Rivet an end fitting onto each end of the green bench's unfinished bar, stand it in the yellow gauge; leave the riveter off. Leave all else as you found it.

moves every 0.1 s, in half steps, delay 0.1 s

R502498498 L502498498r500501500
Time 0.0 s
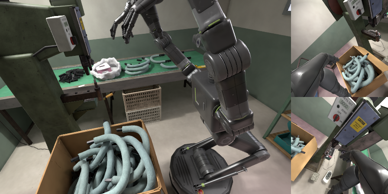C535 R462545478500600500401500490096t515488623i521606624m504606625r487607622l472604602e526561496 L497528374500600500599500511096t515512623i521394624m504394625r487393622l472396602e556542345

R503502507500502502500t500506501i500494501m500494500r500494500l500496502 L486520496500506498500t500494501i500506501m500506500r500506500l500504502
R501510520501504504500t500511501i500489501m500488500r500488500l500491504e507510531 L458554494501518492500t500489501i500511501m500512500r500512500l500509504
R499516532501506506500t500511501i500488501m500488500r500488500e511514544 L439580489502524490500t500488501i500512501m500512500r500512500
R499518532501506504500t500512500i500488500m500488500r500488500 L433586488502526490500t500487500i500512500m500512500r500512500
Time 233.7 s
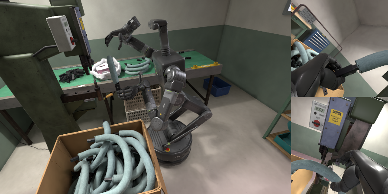C535 R440564498468585458409460488065t515507625i521587626m504587625r487587621l473589609e451569586 L449621438403494476475521595015t515469624i521440625m504438625r487436621l472442609e513675415

hold
hold
R504498499 L502498498
hold
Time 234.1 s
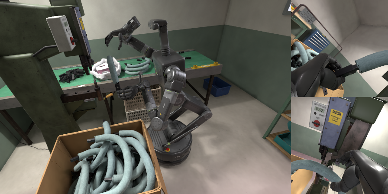C535 R440564497468585458409460488065t515507625i521587626m504587625r487587621l473589609e451569586 L449621438403494476475521595015t515469624i521440625m504438625r487436621l472442609e513675415

hold
hold
hold
hold
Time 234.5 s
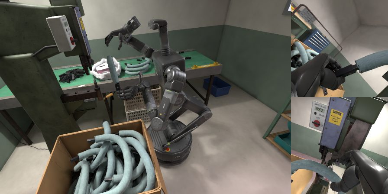C535 R440564497468585458409460488065t515507625i521587626m504587625r487587621l473589609e451569585 L449621438403494476475521595015t515469624i521440625m504438625r487436621l472442609e513675415

hold
hold
hold
hold
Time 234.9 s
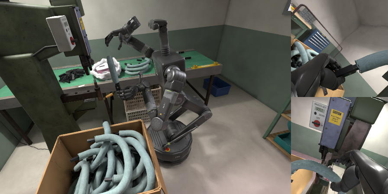C535 R440564497468585458409460488065t515507625i521587626m504587625r487587621l473589609e451569585 L449621438403494476475521595015t515469624i521440625m504438625r487436621l472442609e513675415

hold
hold
hold
hold
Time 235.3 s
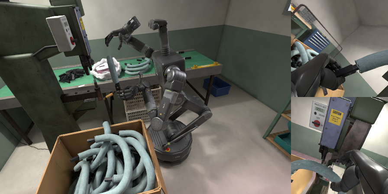C535 R440564497468585458409460488065t515507625i521587626m504587625r487587621l473589609e451569585 L449621438403494476475521595015t515469624i521440625m504438625r487436621l472442609e513675415

hold
hold
hold
hold
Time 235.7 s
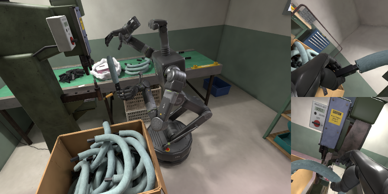C535 R440564497468585458409460488065t515507625i521587626m504587625r487587621l473589609e451569585 L449621438403494476475521595015t515469624i521440625m504438625r487436621l472442609e513675415

hold
hold
Li498519492m501517491r501508497
hold
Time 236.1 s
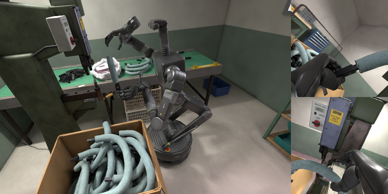C535 R440564497468585458409460488065t515507625i521587626m504587625r487587621l473589609e451569585 L449621438403494476475521595015t515469624i521440625m504438625r487436621l472442609e513675415

hold
hold
hold
hold
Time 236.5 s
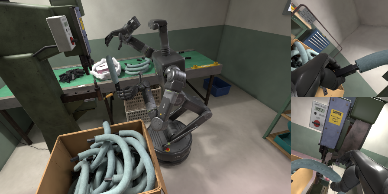C535 R440564497468585458409460488065t515507625i521587626m504587625r487587621l473589609e451569585 L449621438403494476475521595015t515469624i518440625m504439624r488437621l472442609e513675415

hold
hold
hold
Lt511456475r501507498
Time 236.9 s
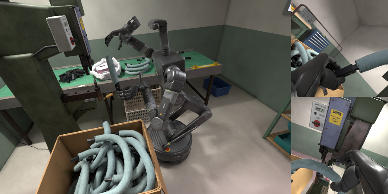C535 R440564497468585458409460488065t515507625i521587626m504587625r487587621l473589609e451569585 L449621438403494476475521595015t515469624i518440625m504439624r488437621l472442609e513675415

hold
hold
hold
hold
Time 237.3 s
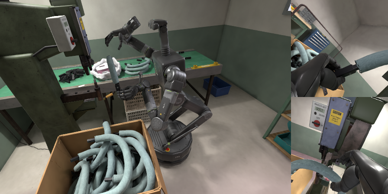C535 R440564497468585458409460488065t515507625i521587626m504587625r487587621l473589609e451569585 L449621438403494476475521595015t515469624i518440625m504439625r488436621l472442609e513675415

hold
hold
hold
hold
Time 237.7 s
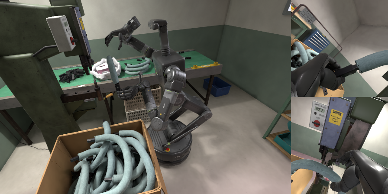C535 R440564497468585458409460488065t515507625i521587626m504587625r487587621l473589609e451569585 L449621438403494476475521595015t515469624i518440625m504439625r488436621l472442609e513675415

hold
hold
hold
hold
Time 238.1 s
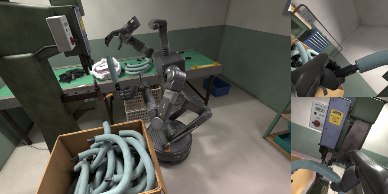C535 R440564497468585458409460488065t515507625i521587626m504587625r487587621l473589609e451569585 L449621438403494476475521595015t515469624i518440625m504439625r488436621l472442609e513675415

hold
hold
hold
Lt510456476m501517492r500507498
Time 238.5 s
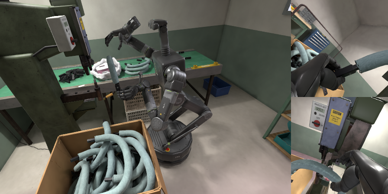C535 R440564497468585458409460488065t515507625i521587626m504587625r487587621l473589609e451569585 L449621438403494476475521595015t515469624i518440625m504439625r488436621l472442609e513675415

hold
hold
hold
hold
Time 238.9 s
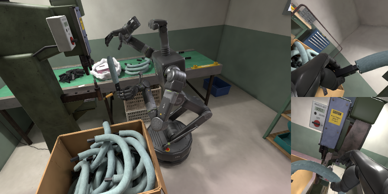C535 R440564497468585458409460488065t515507625i521587626m504587625r487587621l473589609e451569585 L449621438403494476475521595015t514469624i518440624m504438625r487436621l472442609e513675415

R488520486501500496500
R474542474502500490500t500502500i500498500m500497500r500497500l500497500
R469554467504502488500t500501500i500499500m501499500l500496500
R472550471503502490500t500506500i500497500m501498500r500497500
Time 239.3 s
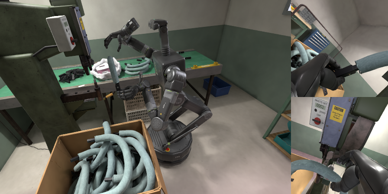C535 R437570494472587459407464488063t515507625i521586626m504586625r487586621l473587609e448572583 L449621438403494476475521595015t514469624i518440624m504438625r487436621l472442609e513675415

R482544475501500494500t500503500i500497500m500498500
R487538480t500503500i500498500
R492532485t500500499i500499500
R494530487t500504500i500498500m500499500
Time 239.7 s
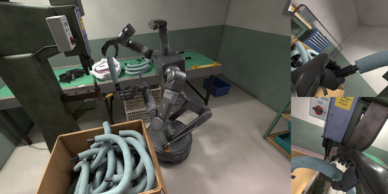C535 R432580489475588460406468488057t515511625i521583626m504584625r487584621l473585609e446577580 L449621438403494476475521595015t514469624i518440624m504438625r487436621l472442609e513675415

R497518491t500499500i500499500
hold
R502498500i500501500
Rt500503500i500498500m500497500r500497500l500497500
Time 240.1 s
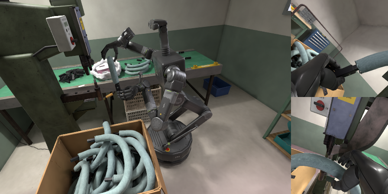C535 R431582487475588460406468488057t515511625i521582626m504583625r487584621l473585609e445578579 L449621438403494476475520595015t514469624i518440624m504438625r487436621l472442609e513675415

Rt500505500i500495500m500495500r500495500l500495500
Rm500495500r500495500l500495500
Rt500504500i500495500m500495500r500495500l500495500
Rt500504500i500495500m500495500r500495500l500495500
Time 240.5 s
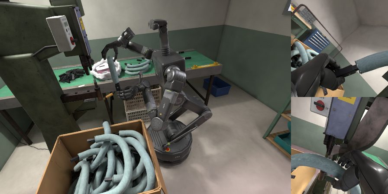C535 R431582487475588460406468488047t515516625i521577626m504577625r487578622l473579609e445578579 L449621438403494476475520595015t514469624i518440624m504438625r487436621l472442609e513675415

Rt500504500i500495500m500495500r500495500l500495500
Rt500504500i500494500m500495500r500495500l500495500
Rt500504500i500494500m500495500r500495500l500495500
Rt500505500i500494500m500495500r500495500l500495500
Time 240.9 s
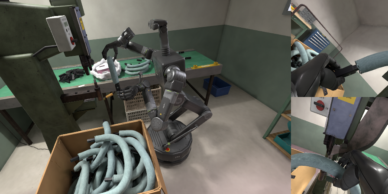C535 R431582487475588460406468488037t515520625i521571626m504572625r487572622l472573609e445578579 L449621438403494476475521595015t514469624i518440624m504438625r487436621l472442609e513675415

Rt499500500i500499500m500495500r500495500l500495500
Rt500503499i500498499m500500499r500493500l500495500
Rt500509498i500496499m500500499r500499500
Rt501516497i500493498m500499499r500499500
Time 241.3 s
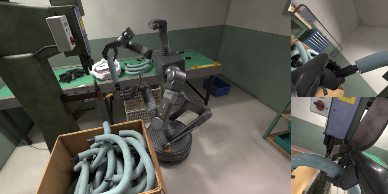C535 R431582487475588460406468488035t515519624i521568625m504569625r487568622l472567609e445578579 L449621438403494476475521595015t514469624i518440625m504438625r487436621l472442609e513675415

Rt501516497m500497499r501498499
Ri500492498l500499500
hold
Rr500498499
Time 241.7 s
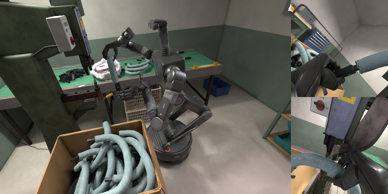C535 R431582487475588460406468488032t515522624i521568625m504569625r488568622l472566609e445578579 L449621438403494476475521595015t514469624i518440624m504438625r487436621l472442609e513675415

hold
hold
L502498500500500500500t508467486i502514494m501512494r500506498
Lt502490498i501504499m500504499r500502499
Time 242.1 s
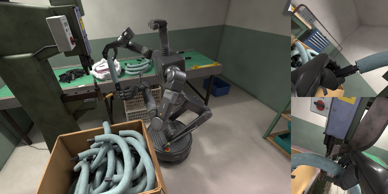C535 R431582487475588460406468488030t516523624i521568625m504569624r488568621l472565609e445578579 L449621438403494476475521595015t514469624i518440625m504438625r487436621l472442609e513675415

Lt500501500i499499500m500499500r500499500l500499500
Lt500501500i499498500r500498500l500498500
Rt501510498m500497500 Lt500501499i499498500m500498500r500498500l500497500
Lt501501499i499498500m500498500r500497500l500497500
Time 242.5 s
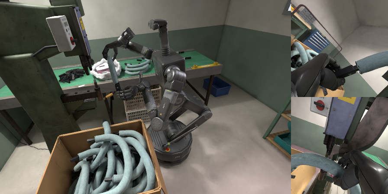C535 R431583487475588460406468488029t515524624i521567625m504568624r488568621l472565609e445578579 L449621438403494476475521595020t513472625i519438625m504437625r487434621l472440609e513675415

Lt501506499i500494500m500494500r500494500l500492500
Rt501512498i500493499m500497499l500499500 Lt501511500i501488501m500489500r500489500l500487500
Lt501512500i502485500m500487500r500487500l500486501
Lt501507500i502490500m500492500r500492500l501488500
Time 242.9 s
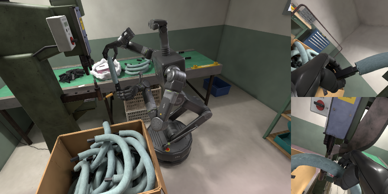C535 R431583487475588460406468488027t515524624i521566625m504567625r488567621l472565609e445578579 L449621438403494476475520595041t514482624i519427625m504426625r487423621l472427609e513675415

Li502496500r500498500
Lr500502500
hold
hold
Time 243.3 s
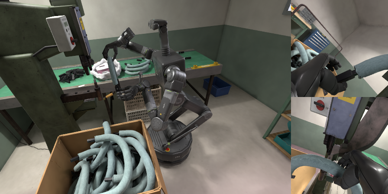C535 R431583487475588460406468488027t515525624i521566625m504567625r488567621l472564609e445578579 L449621438403494476475520595048t515485624i521422625m504422625r487422621l473420609e513675415

hold
hold
R490490500 L522518503494500499500e545524509
R476484498 L540536504486500496500e587538511
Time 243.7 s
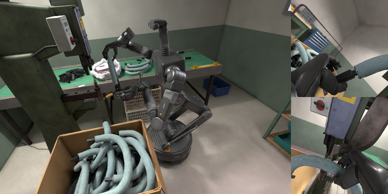C535 R431582487475588460406468488026t515525624i521566625m504567625r488567621l472564609e445578579 L449621438403494476475521595048t515485624i521423625m504422625r487422621l473420609e516676416

R474482500 L544540501483500495500e599532503
R478484501 L537532498482500497500e586518495
R484488502502500500500 L525524496482500497500e564506490
R489492504506500501500 L515514496483500495500e547498485
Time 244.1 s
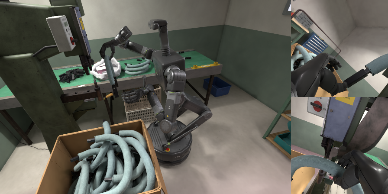C535 R426580487475588460406468488026t515525624i521566625m504567624r488567621l472565609e445579579 L457629438403495477476533591047t515485624i521423625m504422625r487422621l473420609e534681415

R495494509510500502500 L502502490477500494500
R498496514510502502500 L490494486471500493500
R497498520512502502500 L479486481469500491500
R496498526512502502500 L469478477469500491500
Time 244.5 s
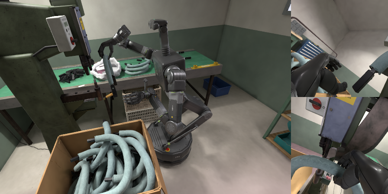C535 R424579489474591466406468486026t515525624i521566625m504567624r488567621l472565609e445577580 L456630435403495478478549584047t515485624i521423625m504422625r487422621l473420609e537677408

R495500534514500502500 L463472476469500491500
R496500540514500502500t502510497i499493498m501497499e510494524 L461468476469498491500t500497500i500502500m500502500r500502500l500502500
R497502544512500502500e511498532 L459458477467500491500t500495500m500501500
R497502548512502502500e511500532 L457446477463500490500t501485498i500507499m500504499
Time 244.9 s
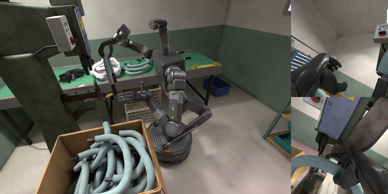C535 R423580498473593476407468483026t516525624i521566625m504566624r488567621l472564609e447576585 L447623430402496478482571569044t515482624i521424625m504424625r487423622l473422609e533670398

R496504554514502502500e512504540 L453430477461500490500t500498500i500502500m500501500
R495506558514500502500 L449416476461500490500t500503500i500499500
R494508564512500502500 L449402478461500490500t499507501e461430451
R496512566512500502500 L454398483463500490500e463426454
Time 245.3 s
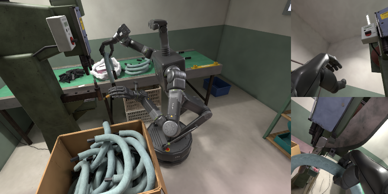C535 R421582510471595485407469481026t516525624i521565625m505566624r488567621l472564609e450578593 L436607425402497479488588546041t515480624i521425625m504425625r487424622l473422609e526658388

R495514570514502502500 L466398487463500490500e472424455
R496514568514502502500 L479402491463500490500t500498500i500502500m500503500r500503500l500503500e482426461
R497508544 L492408499473502494500t500495500i500504500m500505500r500505500l500505500e480438471
R501502518 L501410506482502497500i500504500r500505500l500505500e472450484
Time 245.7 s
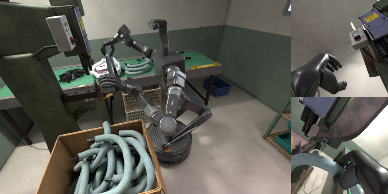C535 R420585522470595493407469479026t516525624i521565625m505566624r488567621l472564609e454581602 L430590423402499479493597525040t515481624i521426625m504426625r487425622l473424609e521643381

L506412513488500498500i500501500m500501500e465454493
L507412519488500496500t501485497i500508499m500504499e458454498
L512414528488500496500t500498500i500501500m500501500e453452501
L515414535488500498500t501488497i500507499m500504499e449450504
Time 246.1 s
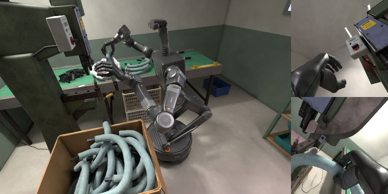C535 R420586523470595493407469479026t516525624i521565625m505566624r488567621l472564609e454582603 L431570426402499480496599515023t516469623i521433625m504431625r487429622l473428609e512633380

L518414541488500498500t499507502i500498501m500499501e444446510
L523414546488500498500e441440515
L530414553488500496500e438434519
L538414558488502496500e439426527
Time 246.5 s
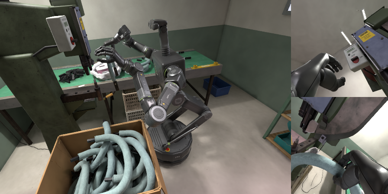C535 R420586523470595493407469479026t516525624i521565625m505566624r488567621l472564609e454582603 L435553435402499479498600507030t515475625i521431626m504431626r487429622l473428609e500621383

L543416563488502498500e443418532
R502496500 L547422564490500498500
L534448544494500499500
hold
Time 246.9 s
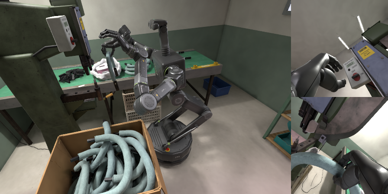C535 R420586523470595493407469479026t516525624i521565625m505566624r488567621l472564609e454582603 L443538447402500480500600500031t514476625i521431626m504430626r487429622l473428609e489605390

hold
Rt500510498
hold
hold
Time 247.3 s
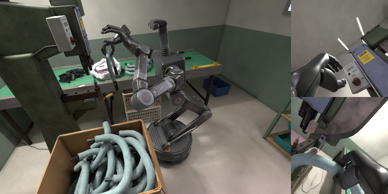C535 R420586523470595493407469479026t516525624i521565625m505566624r488567621l472564609e454582603 L443538447402500480500600500031t514476625i521431626m504430626r487429622l473428609e489605390

hold
L498498500
L467498493
L433498486
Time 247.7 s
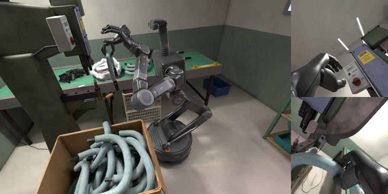C535 R420586523470595493407469479026t516525624i521565625m505566624r488567621l472564609e454582603 L442538447402499480499600500031t514476625i521431626m504430626r487429622l473428609e489606390

L414500481e495522505
L412500480e495518505
L414498481e491516509
L418500481t501499500i500501500m500501500r500502500l500502500e486514514
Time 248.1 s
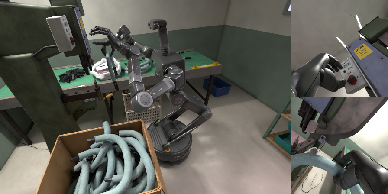C535 R420586523470595493407469479026t516525624i521565625m505566624r488567621l472564609e454581603 L422538443402500480500600500031t514476625i521431626m504430626r487429622l473428609e488610391

L427500485e486512514
L441498487t500497500i500502500m500503500r500502500l500502500e488508512
L459498490t500494499i500503499m500502499r500502500l500502500
L473498494t500498500i500501500m500501500
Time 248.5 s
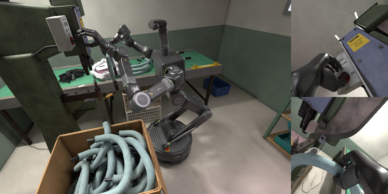C535 R420586523470595493407469479026t516525624i521565625m505566624r488567621l472564609e454581603 L409538440402500480500600500027t515474625i521432626m504432626r487431621l473430609e485612394

L486498496
L496498499t500502500
hold
Lt500497500i500504500m500503500r500503500l500503500
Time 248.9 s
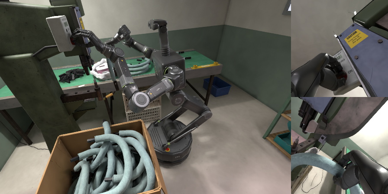C535 R420586523470595493407469479026t516525624i521565625m505566624r488567621l472564609e454582603 L406538440402500480500600500025t515473624i521433626m504433626r487433621l473431609e484612395

Lt500495500i500506500m500506500r500505500l500505500
Lt500498500i500506500m500501500l500505500
Lt500500499i500506500r500505500l500505500
Lt500494499i500503499m500502499r500506500l500506500
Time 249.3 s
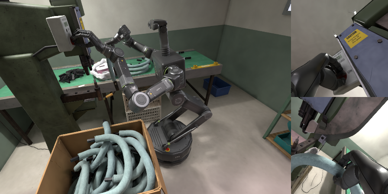C535 R420586523470595493407469479026t516525624i521565625m505566624r488567621l472564609e454582603 L406538440402500480500600500020t515472625i521438626m504436626r487437621l472436609e484612395

Lt501486497i500506498m500505499
Lt502480494i500508497m501507498
Lt502480493i499509497m501506498r500502500l500502500
L504496499506500503500r500502500
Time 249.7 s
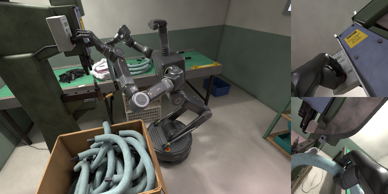C535 R420586523470595493407469479026t516525624i521565625m505566624r488567621l472564609e454582603 L406539440402500480500600500007t515464623i521443624m504441624r487442622l472441609e484612395

L504494499543500511500t501490497i499505498m500501500
L502494500584500517500i500505498r501503499e431532593
L502496500606498522500t501488496
L502498500610498523500t503486495m500503499r501504498e431500621
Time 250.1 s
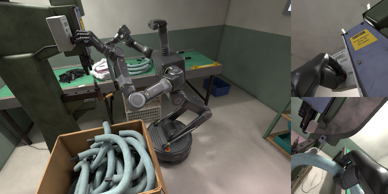C535 R420586523470595493407469479026t516525624i521565625m505566624r488567621l472564609e454581603 L406538439402500480490588546008t513465623i521445624m505440625r487442622l472442609e473618410

L502498500612498523500t504483494i500504499m500505498e444476613
L502498502612498523500i500507498m500507497
L502498502612500523500t502484494i499510497m500508497l500501500e462458618
L501500504604500520500t501488496i499508497m500506498r500502499e479440582
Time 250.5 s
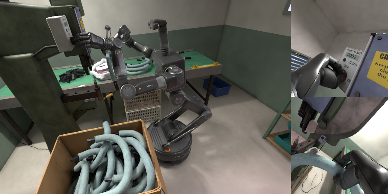C535 R420586523470595493407469479026t516525624i521565625m505566624r488567621l472564609e454581603 L406538439402499480481536591006t516462623i521442625m505439625r487444621l472442609e464612434

L501502504567500512500t500497499i500503499m500502499r500501500
L501502506528500504500t499502500i500501499m500499500r500498501l500499500e498476512
Lt499503500i500501499m500499500r500497500l500497500
Lt499504500i500501499m500499499r500496500l500496500
